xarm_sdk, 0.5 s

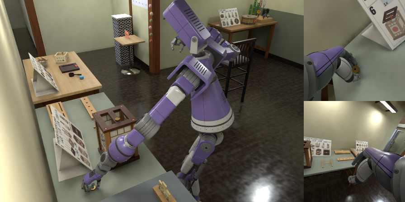R 288 -402 490, 17 38 -91, 95 19 26, 38, tips 15 20 124, 23 73 126, 6 73 125, -10 40 66. L 400 581 16, 1 0 -100, -78 -63 0, 30, tips 15 -24 124, 24 -70 125, 6 -70 125, -10 -40 66. Base. Camera -284 1276 1095, 36 -78 -51, -91 -41 -2
right.set_servo_cartesian([287.9, -401.8, 490.2, 164.0, -19.3, 107.1])
right.set_gripper_position(338)
right.move_thumb(14.8, 20.1, 124.3)
right.move_index(23.3, 73.5, 125.6)
right.move_middle(6.4, 73.2, 125.4)
right.move_ring(-10.0, 40.5, 66.0)
left.set_servo_cartesian([400.0, 580.6, 15.8, -179.9, -0.3, -51.3])
left.set_gripper_position(269)
left.move_thumb(15.2, -24.3, 124.3)
left.move_index(23.8, -69.7, 125.5)
left.move_middle(6.1, -69.7, 125.3)
left.move_ring(-9.9, -40.3, 65.7)
base.move(0.0, 0.0, 0.0)

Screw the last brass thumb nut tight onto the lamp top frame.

right.set_servo_cartesian([288.0, -401.8, 490.1, 164.0, -19.3, 107.1])
right.set_gripper_position(340)
right.move_thumb(14.1, 19.8, 124.6)
right.move_ring(-10.0, 40.4, 65.5)
left.set_servo_cartesian([400.1, 580.8, 15.7, -179.9, -0.3, -51.3])
left.set_gripper_position(166)
left.move_thumb(15.3, -26.3, 124.4)
left.move_index(23.8, -64.5, 125.6)
left.move_middle(6.1, -60.4, 125.3)
left.move_ring(-9.9, -40.3, 65.9)
base.move(0.0, -0.2, 0.0)
